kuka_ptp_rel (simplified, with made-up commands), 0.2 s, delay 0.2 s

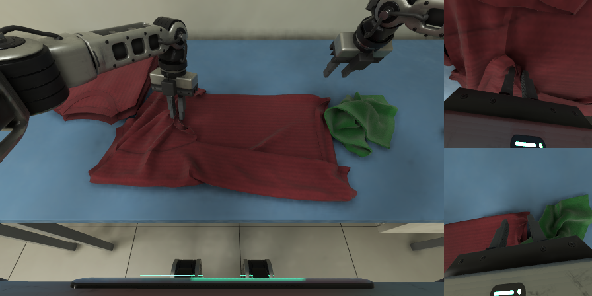R joints 93 49 -104 79 -98 61 33, 596 -316 915, 38 0 -93, -1 -100 0, 40. L joints 78 13 -94 48 -88 93 23, 520 130 828, -27 6 -96, -22 -98 0, 16. Torso joints 399. Base. Head 0 56. Camera 111 0 1260, 56 0 -83, 0 -100 0

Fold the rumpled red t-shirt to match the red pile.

L: PTP_REL {A1 0.28, A2 0.21, A3 0.09, A4 0.44, A5 0.11, A6 0.27, A7 0.22}
L: GRIP(31.8)
